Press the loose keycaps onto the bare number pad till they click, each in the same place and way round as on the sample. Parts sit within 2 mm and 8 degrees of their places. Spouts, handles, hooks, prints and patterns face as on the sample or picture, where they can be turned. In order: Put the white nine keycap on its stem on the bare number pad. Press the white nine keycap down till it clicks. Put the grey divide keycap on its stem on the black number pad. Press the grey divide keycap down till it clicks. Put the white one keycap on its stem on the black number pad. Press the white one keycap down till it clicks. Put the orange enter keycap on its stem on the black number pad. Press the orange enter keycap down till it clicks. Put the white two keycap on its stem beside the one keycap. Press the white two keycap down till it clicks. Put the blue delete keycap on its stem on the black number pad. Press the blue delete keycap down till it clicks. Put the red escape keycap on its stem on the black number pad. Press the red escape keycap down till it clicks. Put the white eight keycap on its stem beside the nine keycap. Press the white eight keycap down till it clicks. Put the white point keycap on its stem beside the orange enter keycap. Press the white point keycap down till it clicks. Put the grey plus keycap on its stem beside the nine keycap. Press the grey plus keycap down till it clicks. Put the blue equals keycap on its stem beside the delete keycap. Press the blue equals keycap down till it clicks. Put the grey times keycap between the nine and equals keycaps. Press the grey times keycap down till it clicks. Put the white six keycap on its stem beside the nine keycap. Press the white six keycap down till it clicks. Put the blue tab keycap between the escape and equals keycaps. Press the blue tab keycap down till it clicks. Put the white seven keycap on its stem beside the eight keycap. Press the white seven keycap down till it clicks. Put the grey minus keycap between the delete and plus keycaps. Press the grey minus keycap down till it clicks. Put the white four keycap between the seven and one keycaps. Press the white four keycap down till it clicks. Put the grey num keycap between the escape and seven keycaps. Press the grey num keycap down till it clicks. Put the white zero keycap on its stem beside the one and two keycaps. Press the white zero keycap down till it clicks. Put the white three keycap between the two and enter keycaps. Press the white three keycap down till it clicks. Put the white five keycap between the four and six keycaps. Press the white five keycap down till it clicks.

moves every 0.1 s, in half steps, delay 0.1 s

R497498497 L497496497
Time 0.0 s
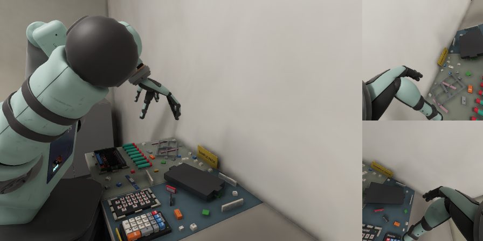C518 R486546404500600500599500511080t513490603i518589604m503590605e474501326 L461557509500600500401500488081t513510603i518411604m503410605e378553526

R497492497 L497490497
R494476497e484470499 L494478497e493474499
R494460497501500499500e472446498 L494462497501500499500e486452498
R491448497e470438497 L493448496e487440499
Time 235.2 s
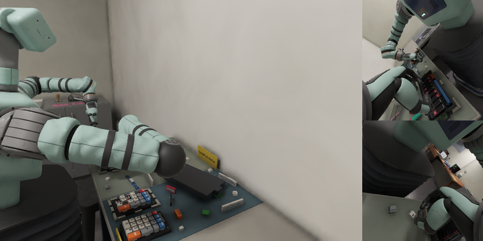C518 R433611437500600500402500519000t515532591i516544592m505537562e494565374 L401586490500600500445500583017t514481591i514440592m505463562e319544523

Rt500501500i499502500
R499494499t500494500i499509500
R499490499t499490500i498513500
R499488499500502500500i499510500
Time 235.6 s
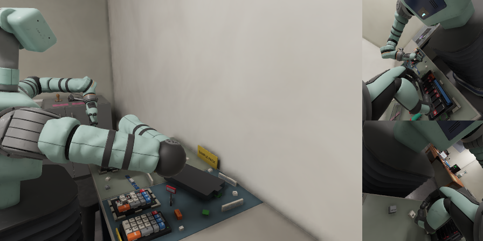C518 R433610438500600499402500519000t515530591i515548592m505537563e494565374 L401586490500600500445500583017t514481591i514440592m505463562e319544523

R497490500501504499500
R494500503501506499500t500498500
R493510504500508500500
R492518506500508500500
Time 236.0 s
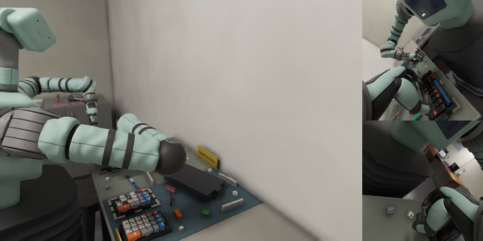C518 R433610438500600499403500524011t514523591i515556592m505537563e494565374 L401586490500600500445500583017t514481591i514440592m505463562e319544523

R492522506501508501500
R493522504501508501500
R494524503501508499500
R496524502
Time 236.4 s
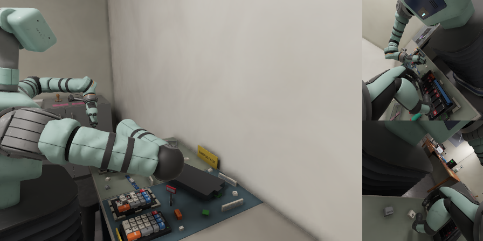C518 R431616440500600500404500530011t514523591i515556592m505537563e492569374 L401586490500600500445500583017t514481591i514440592m505463562e319544523

R499524499500502500500
R500522497
R500520497
R499514499
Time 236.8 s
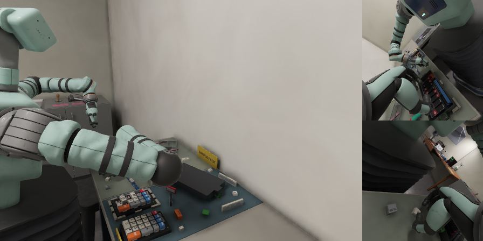C518 R431622440500600500405500530011t514523591i515556592m505537563e491573374 L401586490500600500445500583017t514481591i514440592m505463562e319544523

R499510499
hold
R500500497
hold
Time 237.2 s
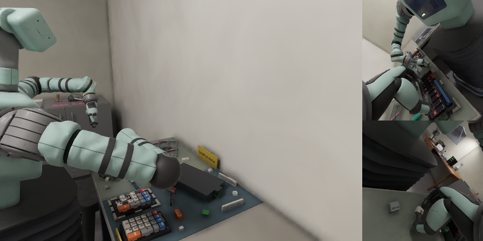C518 R431623440500600500405500530011t514523591i515556592m505537563e491574374 L401586490500600500445500583017t514481591i514440592m505463562e319544523

hold
R500498497500498500500t500501500i500499500
R500498497500496500500t500505500i500495500
R499498499500496500500
Ri500495500
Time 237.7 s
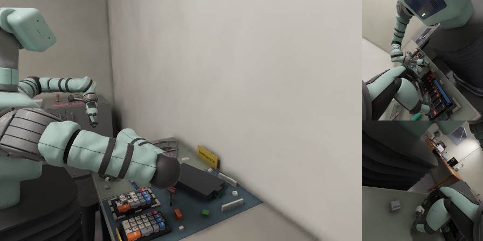C518 R431624440500600500404500528006t514526591i515553592m505537562e491574374 L401586490500600500445500583017t514481591i514440592m505463562e319544523

Ri501495500
Rt500498499i500499499
Rt501500499i501497498m500500498
Rt501502498m500500497
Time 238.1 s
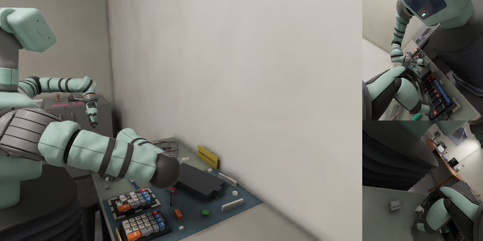C518 R431624440500600500404500528005t514526590i515551591m505537562e491574374 L401586490500600500445500583017t514481591i514440592m505463562e319544523

Rt501503499i501497499
Rt500504499i500497499m500500497
Ri500496499
R500496497m500500497
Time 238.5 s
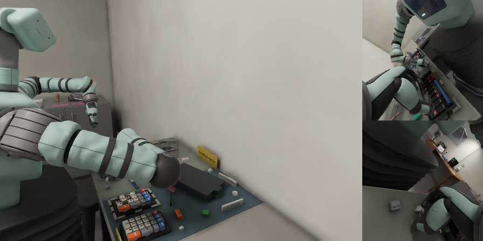C518 R431624440500600500404500528005t515526590i515550592m505537559e491574374 L401586490500600500445500583017t514481591i514440592m505463562e319544523

R500486497
R500470497m500500497
R501452496500498500500
R505440491500494500500
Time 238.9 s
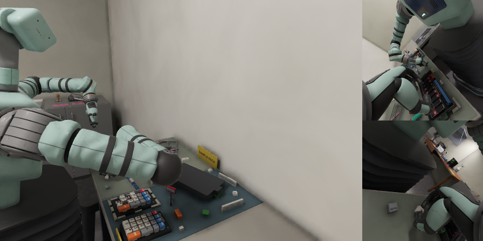C518 R431618440500600500404500528005t515526590i515550592m505537555e492570374 L401586490500600500445500583017t514481591i514440592m505463562e319544523

R518444475500484500500
R531458461500472500500
R545476444500460500500
R556490429500450500500
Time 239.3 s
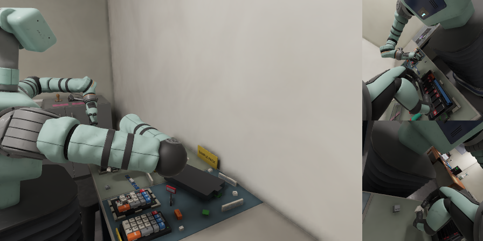C518 R438609432500600500400500508005t515526590i515550592m505537555e495562369 L401586490500600500445500583017t514481591i514440592m505463562e319544523

R561496423499444501500
R563500422497444500500
R557504428499448499500
R551506438499454499500
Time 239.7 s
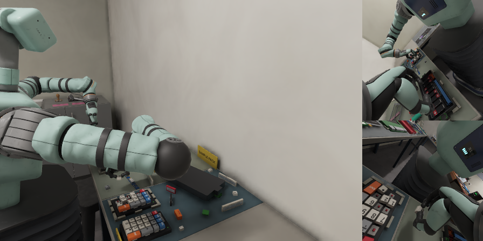C518 R451609416500600501405500467005t515526590i515550592m505537555e496557358 L401586490500600500445500583017t514481591i514440592m505463562e319544523

R537516455497466500500
R522526471497480500500
R509526484499490499500
R503522494
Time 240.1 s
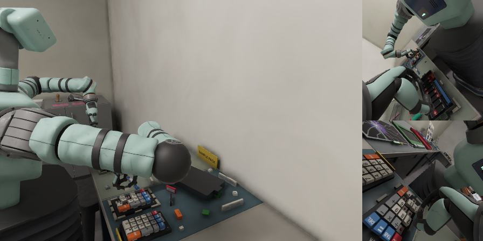C518 R457614409500600500413500451005t515526590i515550592m505537555e496557355 L401586490500600500445500583017t514481591i514440592m505463562e319544523

R500514497
hold
R499500499
hold
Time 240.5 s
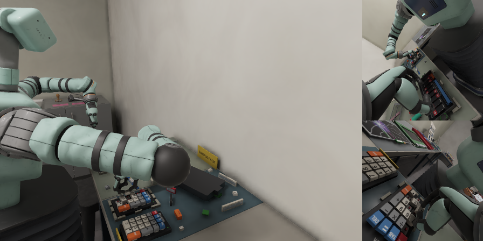C518 R457616409500600500413500451005t515526590i515550592m505537555e495559355 L401586489500600500445500583017t514481591i514440592m505463562e319544523

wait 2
R500500497
R500502497
R500504497
R499506499
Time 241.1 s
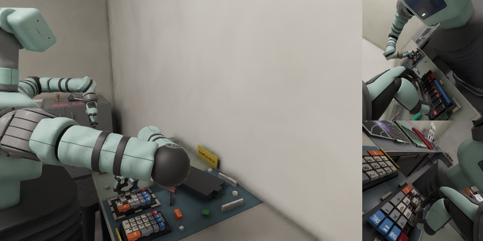C518 R457617409500600500413500451005t515526590i515550592m505537555e495559355 L401586490500600500445500583017t514481591i514440592m505463562e319544523

R499504499
R499502499
hold
hold
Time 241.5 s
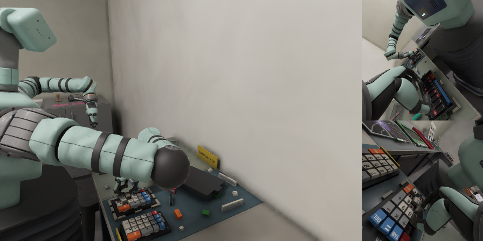C518 R457618409500600500413500451005t515526590i515550592m505537555e495560355 L401586490500600500445500583017t514481591i514440592m505463562e319544523

hold
R499498499499498499500t500502499i500498499
R499498499498498496500t500499500i500499500
Ri500501500
R499496499t500498500i500502500
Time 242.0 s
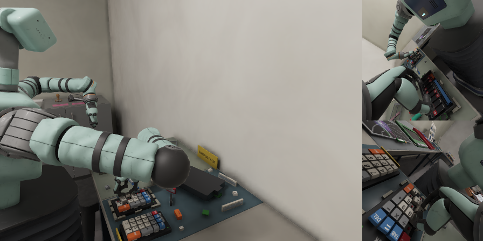C518 R457618409502600499413501450005t515526590i515550592m505537555e495560356 L401586490500600500445500583017t514481591i514440592m505463562e319544523

R501490499t500497500i500503500
R501486499t499493501i499508500m500500503
R504488501497500497500t499494500i499508499m500500505
R511494505496500493500m500500505
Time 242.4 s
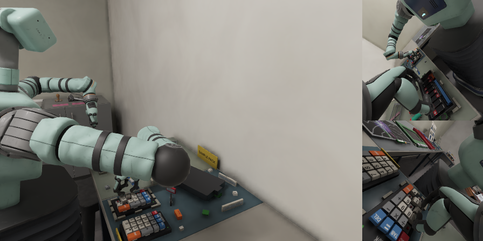C518 R458616409502600499413501450012t514521591i515556592m505537556e496559356 L401586489500600500445500583017t514481591i514440592m505463562e319544523

R519498509493500487500m500500504
R520498511490500485500i500501500m500500503
R514500508493500487500
R504504504496500493500
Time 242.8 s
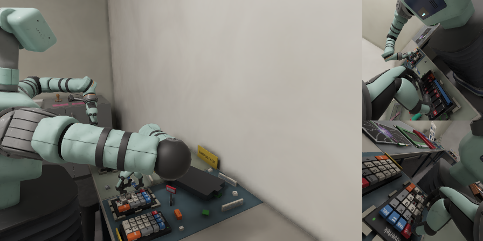C518 R462616411511599492414506450017t514519590i514560591m505537561e496557361 L401586490500600500445500583017t514481591i514440592m505463562e319544523

R501510499
R501516499501500499500
R500518500
R503522500503500497500
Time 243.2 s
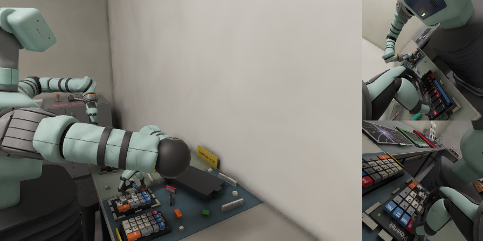C518 R462619411513599491414507450016t514519590i515559589m505537562e496559362 L401586489500600500445500583017t514481591i514440592m505463562e319544523

R506522500i499501503
R506520500i498502505
R507520501i498503507
Rt500501500
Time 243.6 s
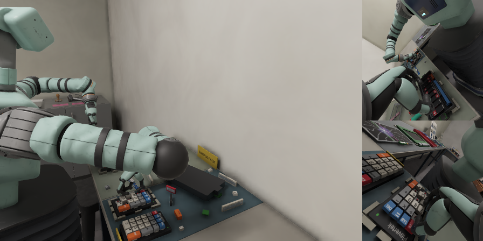C518 R462620411513599492414507450016t514519590i515558587m505537562e496559362 L400586489501600500445500583017t514481591i514440592m505463562e319545523

Ri497504508
Ri497504509
R506518500t501503500i498502507
R507508501t501503500i499499505
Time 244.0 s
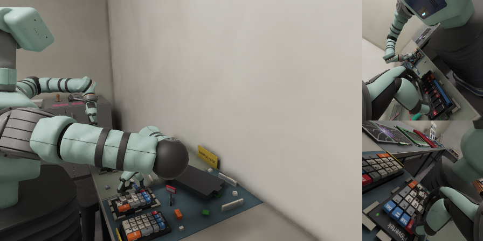C518 R462619411512599491414507450015t514520590i515557588m505537562e496559363 L400586489501600500445500583017t514481591i514440592m505463562e319545523

R507494501t500502500i499501503
R506470500t500508497i500494499m500500499
R497450500t501515494i502486494m500500497
R483448503503498500500t502518492i503483492
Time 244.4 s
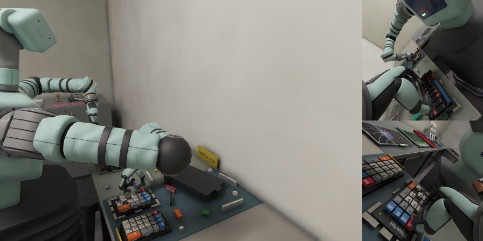C518 R463613412514599492414508450004t514528588i515553589m505537561e497554362 L401586490500600500445500583017t514481591i514440592m505463562e319545523

R468462511503494503500t500495503i499504503m500500502
R448480523503492508500t499489505m500500502
R432492534503490511500i498510505
R422500539505486513500m500500501
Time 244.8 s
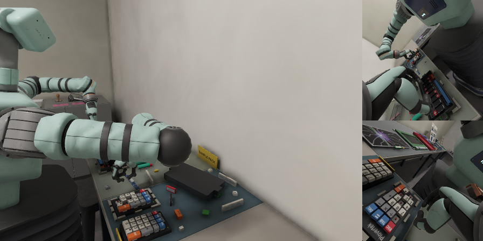C518 R454608416510599495416506446006t514526590i515554591m505536561e497553367 L401586489500600500445500583017t514481591i514440592m505463562e319544523

R419506539507486513500
R430520533506488511500
R445534523505492510500
R468544514503496506500
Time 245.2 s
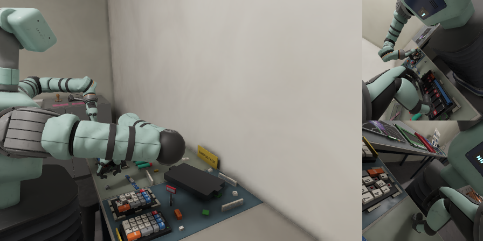C518 R438612425502600499421501438010t514523590i514556592m505536562e493560381 L401586490500600500445500583017t514481591i514440592m505463562e319544523

R487546505503498503500
R496540499
R500528497
R500516497
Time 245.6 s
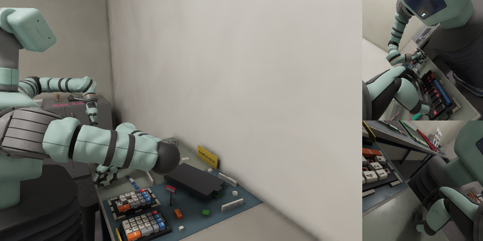C518 R435622426500600500422500437010t514523590i514556592m505536562e490570383 L401586490500600500445500583017t514481591i514440592m505463562e319544523

R500506497
hold
hold
R499500499500504500500t500503500i500497500
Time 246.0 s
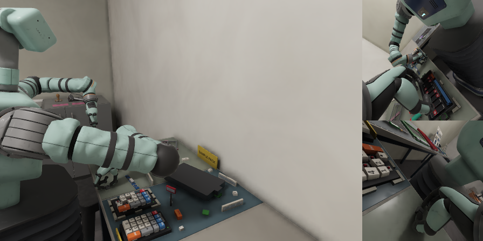C518 R435623426500600500422500437010t514523590i514556592m505536562e490571383 L401586490500600500445500583017t514481591i514440592m505463562e319544523

R497502500500506500500t501505500i501495500
hold
Ri501495500
Rt500497500i500499500
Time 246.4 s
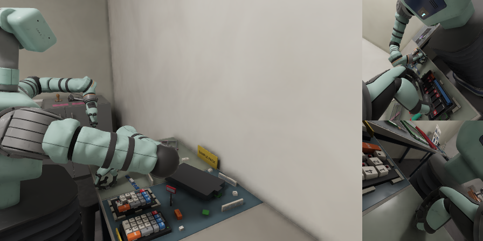C518 R434624426500600500421500439004t515527591i515552592m505536562e490571383 L401586490500600500445500583017t514481591i514440592m505463562e319544523

Rt500499499i500498499m500500499
Rt500501498i500497498m500500497
hold
Rt500503499i500496499m500500497
Rm500500497
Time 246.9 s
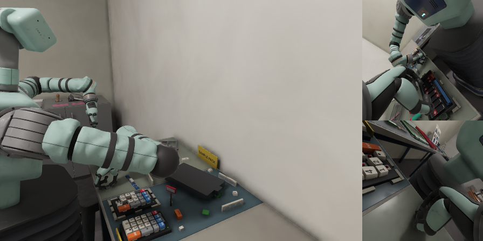C518 R434624426500600500421500439005t515526590i515550591m505536559e490571383 L401586490500600500445500583017t514481591i514440592m505463562e319544523

hold
R500494497t501504499i501496498m500500497
R500484497
R500468497
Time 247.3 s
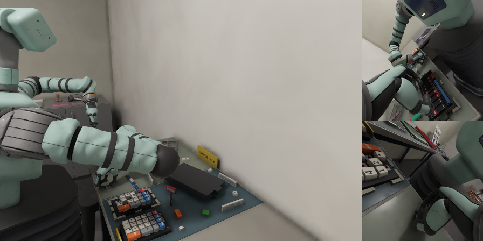C518 R434622426500600500421500439005t515526590i515550592m505536556e490570383 L401586490500600500445500583017t514481591i514440592m505463562e319544523

R504450496t500504499m500501498
R510438493500502500500e513464493
R529446486500504500500
R552462474500506500500
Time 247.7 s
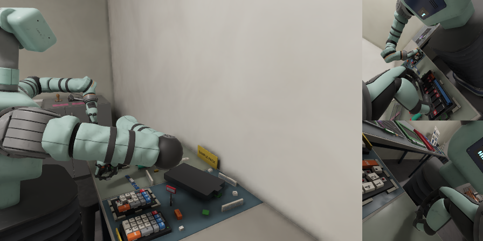C518 R438611425500600500420501440005t515526591i515550592m505537554e493562380 L401586490500600500445500583017t514481591i514440592m505463562e319544523

R573478467499510501500
R587492461499512501500
R587500461500512500500
R578506464499510499500
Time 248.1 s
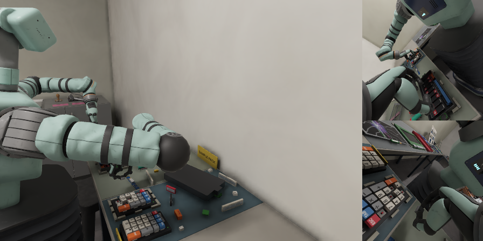C518 R453609418499600500415500447005t515526591i515550592m505537554e496558368 L401586490500600500445500583017t514481591i514440592m505463562e319544523

R556514473499508499500
R536524482
R517526491
R504522496
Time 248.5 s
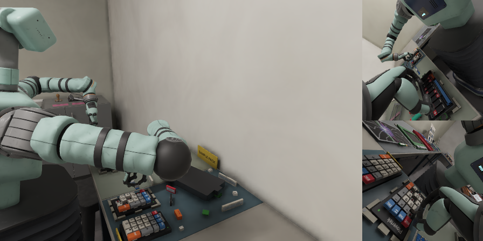C518 R465614413499600500413499451005t515526591i515550592m505537554e496557358 L401586489500600500445500583017t514481591i514440592m505463562e319544523

R499514499501502499500
R499506499
hold
hold
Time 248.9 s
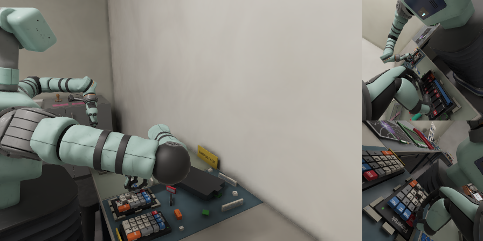C518 R465616413500600500413500451005t515526591i515550592m505537554e496559357 L401586489500600500445500583017t514481591i514440592m505463562e319544523

R500500500500498500500
R500502500
R499506499
R499506499
R499504499
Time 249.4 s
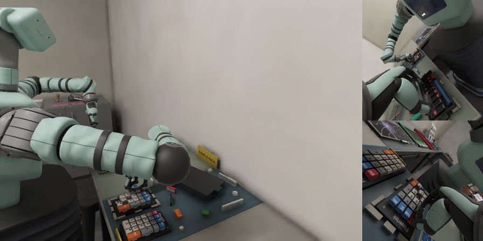C518 R465617413500600500413500451005t515526591i515550592m505537554e495560358 L401586490500600500445500583017t514481591i514440592m505463562e319544523

hold
hold
hold
R499498499499500499500t500502499i500498499
R499500499498500496500t501500500i500499500
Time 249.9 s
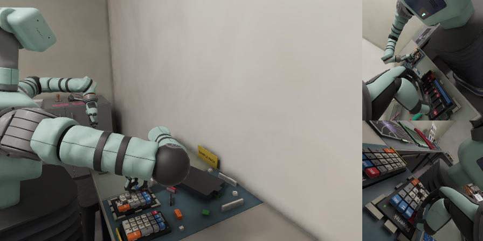C518 R465618413500600500413500451005t515526591i515550592m505537554e495560358 L401586490500600500445500583017t514481591i514440592m505463562e319544523

R499498499498500496500t500499500i500501500
Rt500498500i500502500
R500490497t500497500i500503500
R501486499t500497500i500503500
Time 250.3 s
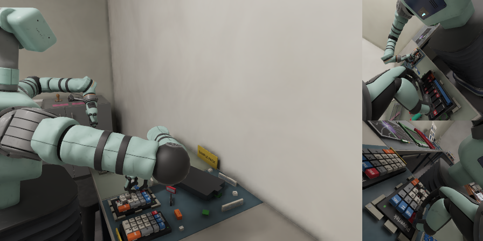C518 R465618413502600499413501451007t515524591i515551592m505537554e496560358 L401586490500600500445500583017t514481591i514440592m505463562e319544523

R506488503497500497500t499494501i499508500m500499503
R511494505496500493500t499496500m500499506
R516496509493500487500m500499506
R520498511490500485500m500500505
